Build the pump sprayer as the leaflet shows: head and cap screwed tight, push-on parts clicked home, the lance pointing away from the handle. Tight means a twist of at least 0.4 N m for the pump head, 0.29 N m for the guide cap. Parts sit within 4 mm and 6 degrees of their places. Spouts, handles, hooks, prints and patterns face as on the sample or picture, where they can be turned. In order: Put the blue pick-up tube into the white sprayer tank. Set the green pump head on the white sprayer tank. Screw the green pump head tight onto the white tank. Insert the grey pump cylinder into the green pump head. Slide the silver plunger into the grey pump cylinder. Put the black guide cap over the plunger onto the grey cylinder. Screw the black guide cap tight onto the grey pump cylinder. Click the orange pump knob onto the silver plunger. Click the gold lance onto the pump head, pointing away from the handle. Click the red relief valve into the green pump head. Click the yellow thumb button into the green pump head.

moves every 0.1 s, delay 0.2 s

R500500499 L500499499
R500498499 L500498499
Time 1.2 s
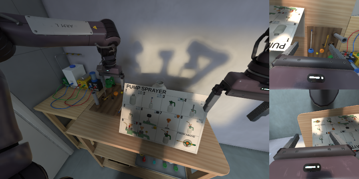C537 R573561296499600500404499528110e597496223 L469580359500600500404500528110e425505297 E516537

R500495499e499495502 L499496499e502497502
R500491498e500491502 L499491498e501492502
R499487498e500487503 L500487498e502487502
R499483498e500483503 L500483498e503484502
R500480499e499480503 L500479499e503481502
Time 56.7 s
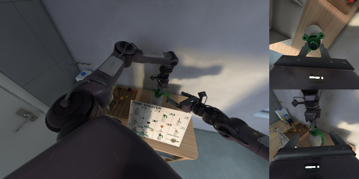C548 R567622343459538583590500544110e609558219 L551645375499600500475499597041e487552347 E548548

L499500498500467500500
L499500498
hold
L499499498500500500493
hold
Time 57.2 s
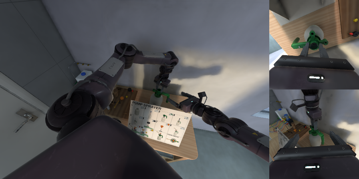C548 R568622343459538583590500544110e609558219 L551646375499600500424500565034e487554347 E548548

L499500498500504500500
L499503498500523500500e508496498
L499506498500544500493
L499507498500554500504
L499507498500557500500
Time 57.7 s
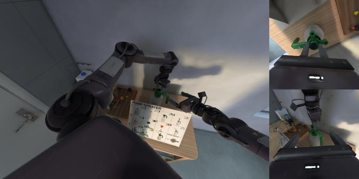C548 R568622343459538583590500544110e610558219 L552646375499600500441500581032e488552347 E548548

R500500500 L499507498500557500500e507491497
L499507498500557500500e507494497
L499507498500557500500e506502498
L499507498500557500500e502505500
L499507498500556500500e504504499
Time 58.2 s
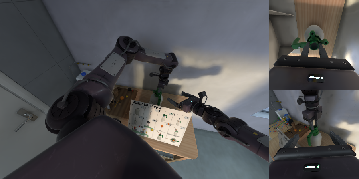C548 R568622343459538583590500544110e610558220 L552646376500600501541500591032e490547346 E548548

L498507498501556500500e503502499
L499507498501557500500e504505499
L499507499501557500500e502507500
L498507499500557500500e502506500
L498507499500557500500e502505500
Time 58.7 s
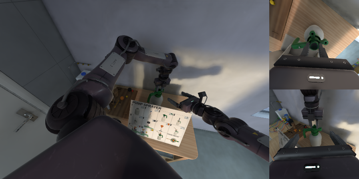C548 R568622343459538583590500544110e610559220 L552646376500600501600500509032e489546346 E548548

L498507499500556500500e502505500
L498507498500556500500e504504499
L498507498500556500500e504504499
L498507498500557500500e505507499
L498507498500557500500e505505499
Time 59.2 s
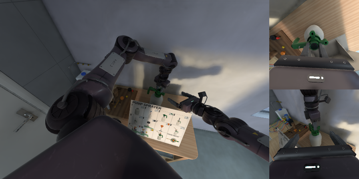C548 R568622343459538583590500544110e610558220 L552646376501600500557500418032e489546347 E548548

L498507498500553500500e505505499
L498507498500533501500e505506499
L498507499500512501500
hold
hold
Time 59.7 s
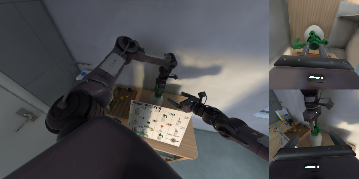C548 R568622343459538583590500544110e610558220 L552646376501600500480500402032e489547347 E548548

hold
hold
R500500500
R500501501 L497507498
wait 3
R500499499 L497500498
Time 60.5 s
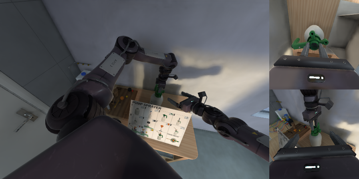C548 R568622344459538583590500544110e610559220 L552646376501600500479500402032e489547346 E548548

L497492498
L498477499
R498499499 L500463498
R496502502 L500455497
R493506508 L499454496
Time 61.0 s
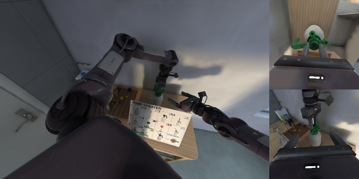C548 R568622343459538583590500544110e609558218 L551640375500600499479499402032e487544345 E548548

R489512518 L499458497
R486518527 L500464499
R483521532 L500473500
R482520533 L500482499
R482518532 L499491498
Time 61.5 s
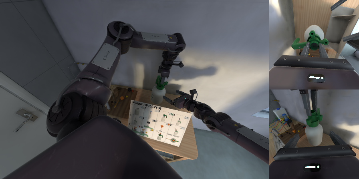C548 R562629354459538583590500545110e605564228 L551619375501600499479500402032e484534345 E548548

R483515529 L499496497
R487511523
R490507517
R493505512
R495504509
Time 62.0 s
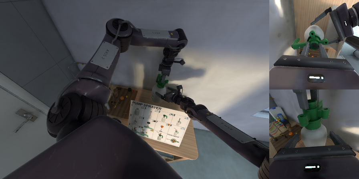C548 R554638370459538583590500545110e590575243 L552616374501600499479499402032e484532343 E548548

R498501504
hold
R500499498
hold
R500499498500500500493
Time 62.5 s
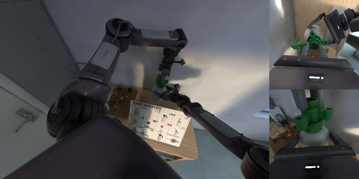C548 R552640374459538583589500545110e584577247 L552616375501600500479500402032e484532344 E548548

hold
hold
hold
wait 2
L499498497500508500500
L499498497500516500500
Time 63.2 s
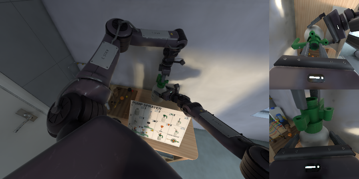C548 R552640374458538583589501545109e584578247 L552616375501600500479500402032e484532344 E548548

L498498497500520501500
L499498497500522501500
L500498496499523500500
L500498496499521500500
L499498496500514500504
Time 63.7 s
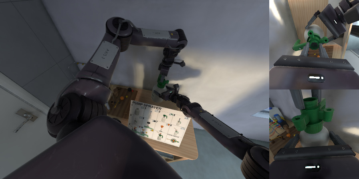C548 R552640374461538584591500542109e584577247 L552616375501600500454500411033e484531343 E548548

hold
hold
hold
hold
hold
hold
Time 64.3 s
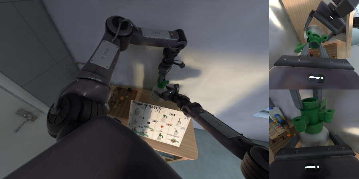C548 R552640374460538584590500543108e584577247 L551616375501600500442501418033e484531343 E548548

L500497496499508500500
L499497496499513500500
L499498497500516500500
L500498496500516500500
L500498496499515501500
L499498496499514501500
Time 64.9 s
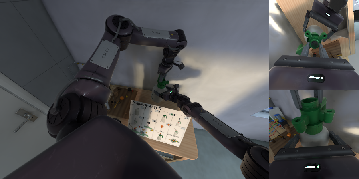C548 R552640374460538583590500544108e584577247 L551616375501600500429501429032e484530343 E548548

L499498496
L499498496499505500500
L499498496499504500504
hold
hold
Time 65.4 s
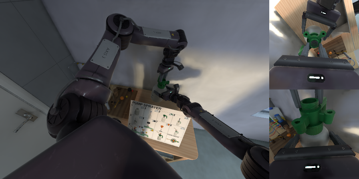C548 R552640374460538584590500543108e584577247 L551616375500600500421500439032e485529342 E548548

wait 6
R499499497500498500510
hold
hold
hold
hold
hold
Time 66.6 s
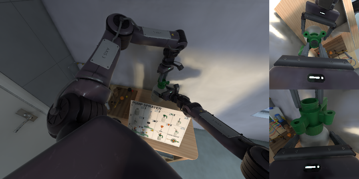C548 R552640374460538583590500544110e584577247 L552616374501600499419500441032e485529342 E548548

hold
R499498497
R499497495
hold
hold
hold
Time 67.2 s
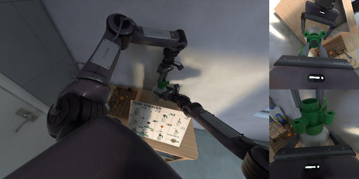C548 R552639373459538583590500544110e584577247 L551616374500600499419500441032e485529342 E548548

hold
R500498496
R503495490
R507492483
R512488474
R515484467e527483479 L500499497
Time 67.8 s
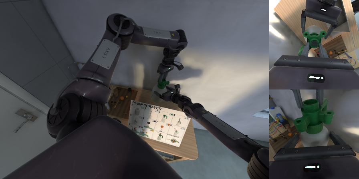C548 R553638371459538583590500544110e586576245 L551616374500600499419500441032e485529342 E548548

R518481461e529480474 L500506497
R519481459e528480469 L499516498500500499500
R518482460e524482469 L499528498499500499500
R516483464 L499535498
R512487472 L499539498499499499500
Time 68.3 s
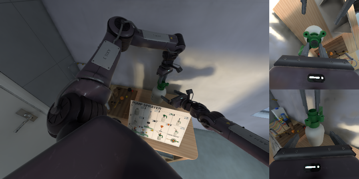C548 R562630353459538583590500544110e602566231 L551622375501600499419500441032e485531343 E548548

R508492481 L499538498498499499500
R504496490 L499532498
R501498496 L499523498
L499515498
L499509498
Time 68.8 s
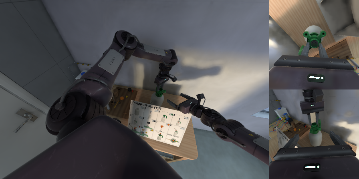C548 R567626342459538583590500544110e609560219 L551643374502600496420499441032e487542345 E548548

hold
L500499497
hold
hold
hold
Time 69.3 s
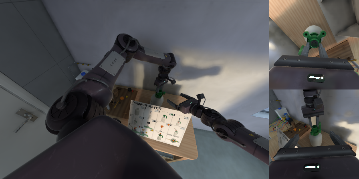C548 R567626342459538583590500544110e609560219 L552646374502600496420499440032e488545345 E548548

hold
R500499499
hold
R500499499
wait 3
L499500498500500500516
hold
hold
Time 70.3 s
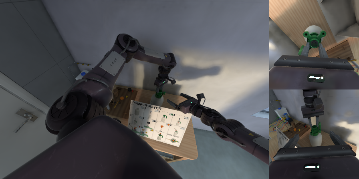C548 R567626343459538583590500544110e609560220 L552646374502600496420499440032e488545345 E548548

hold
hold
hold
hold
hold
